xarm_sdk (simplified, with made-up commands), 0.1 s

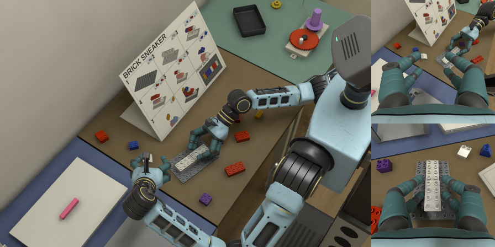R 431 144 38, 22 79 -57, 96 -27 -1, 33, tips 19 -25 131, 19 24 131, -19 26 131, -19 -26 131. L 457 338 209, 41 -71 -57, -86 -50 1, 44, tips 19 30 131, 19 -30 131, -19 -31 131, -19 30 131. Base. Camera -39 832 1446, 34 -45 -83, -82 -58 -2
right.set_servo_cartesian([430.9, 144.1, 38.4, -179.4, -55.0, 74.0])
right.set_gripper_position(250)
right.move_thumb(18.6, -25.4, 131.4)
right.move_index(18.6, 23.7, 131.0)
right.move_middle(-18.6, 26.1, 131.0)
right.move_ring(-18.6, -26.1, 130.8)
left.set_servo_cartesian([457.5, 337.6, 208.6, 179.4, -55.1, -59.2])
left.set_gripper_position(338)
left.move_thumb(18.6, 30.1, 131.2)
left.move_index(18.6, -30.5, 131.3)
left.move_middle(-18.6, -30.6, 131.3)
left.move_ring(-18.6, 30.4, 131.3)
base.move(0.0, 0.0, 0.0)

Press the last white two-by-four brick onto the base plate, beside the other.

right.set_servo_cartesian([430.6, 144.2, 38.9, -179.5, -55.0, 74.1])
right.set_gripper_position(287)
right.move_thumb(18.6, -27.0, 131.3)
right.move_index(18.6, 26.8, 130.8)
right.move_middle(-18.6, 27.3, 131.0)
right.move_ring(-18.6, -27.1, 130.9)
left.set_servo_cartesian([457.1, 337.7, 208.7, 179.4, -55.1, -59.2])
left.set_gripper_position(339)
left.move_thumb(18.6, 29.9, 131.2)
left.move_index(18.6, -31.3, 130.9)
left.move_middle(-18.6, -30.2, 131.2)
left.move_ring(-18.6, 30.4, 131.2)
